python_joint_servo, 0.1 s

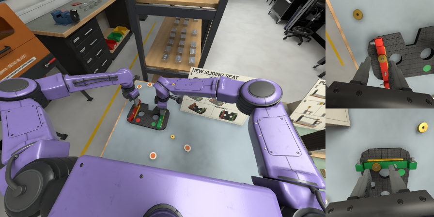R joints 97 3 68 82 77 83 139, 465 64 97, 0 0 -100, -100 -5 0, 42. L joints 100 55 63 102 -64 -85 -137, 501 262 96, 0 0 -100, -46 -89 -1, 42. Torso joints 824. Base. Head 9 58. Camera 117 11 676, 52 8 -85, 16 -99 0
right.servo_j([1.693, 0.059, 1.191, 1.438, 1.337, 1.444, 2.431])
right.gripper.move(0.042)
left.servo_j([1.753, 0.957, 1.108, 1.785, -1.111, -1.476, -2.392])
left.gripper.move(0.042)
torso.move(0.824)
base.move(0.000, 0.000, 0.000)
head.move(0.157, 1.014)

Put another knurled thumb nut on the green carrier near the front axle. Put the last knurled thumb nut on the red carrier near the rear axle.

right.servo_j([1.727, 0.092, 1.164, 1.526, 1.357, 1.407, 1.911])
left.servo_j([1.779, 0.913, 1.069, 1.715, -1.076, -1.450, -1.859])
torso.move(0.826)
